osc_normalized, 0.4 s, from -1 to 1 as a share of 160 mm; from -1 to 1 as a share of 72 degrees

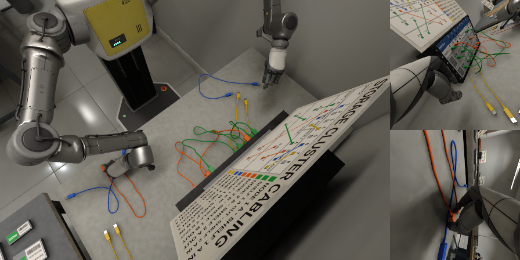R 423 -375 13, -70 -10 -70, 14 -99 1, 14, tips 15 29 134, 16 72 135, 7 47 80, -11 43 71. L 623 348 193, 14 -21 -97, -66 71 -25, 11, tips 15 -31 134, 16 -70 135, 7 -47 80, -11 -43 71. Base. Camera 830 -220 941, -29 24 -93, 65 76 -1

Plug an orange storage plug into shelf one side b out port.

[0.000, 0.000, 0.000, 0.000, 0.000, 0.000, 1.00, 0.007, 0.030, 0.001, 0.005, -0.033, 0.000, 0.000, 0.000, 0.000, 0.000, 0.000, 0.000, -0.002, 0.002, 0.000, 0.000, 0.000, 0.000, 0.78, 0.000, 0.000, 0.000, 0.000, 0.000, 0.000, 0.000, 0.000, 0.000, 0.000, 0.000, 0.000, 0.000, 0.000, 0.000]
